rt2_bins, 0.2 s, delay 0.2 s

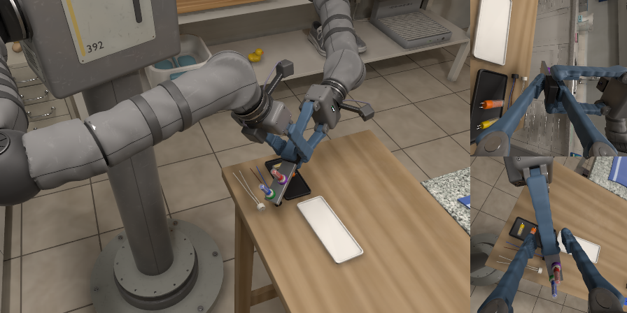R 475 169 131, 13 55 -83, 94 20 28, 48. L 482 164 114, 29 -90 -34, -19 -40 90, 13. Camera 869 -301 695, -56 45 -70, 63 78 0

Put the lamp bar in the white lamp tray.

0 128 128 128 128 128 128 211 128 128 128 128 128 128 252
